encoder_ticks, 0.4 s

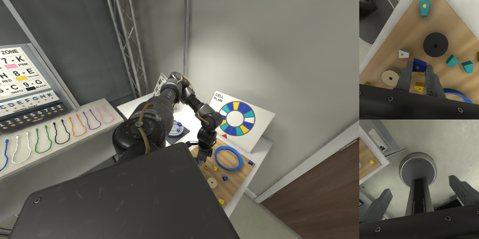R joints 116 11 -89 143 -72 20 -134, 304 -88 332, 0 0 -100, 0 -100 0, 110. L joints 84 61 -116 126 -64 -16 109, 338 363 83, -6 -6 -100, 67 74 -8, 24. Torso joints 855. Base. Head 67 41. Camera 83 78 719, 29 69 -66, 92 -39 0
3373,2169,1040,3679,1229,2277,528,110,3004,2739,723,3484,1322,1863,3286,24,855,0,0,2048,2811,2516

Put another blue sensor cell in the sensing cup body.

3374,2168,1040,3680,1229,2277,529,110,3023,2945,737,3381,1306,1974,2974,16,855,0,0,2048,2811,2516
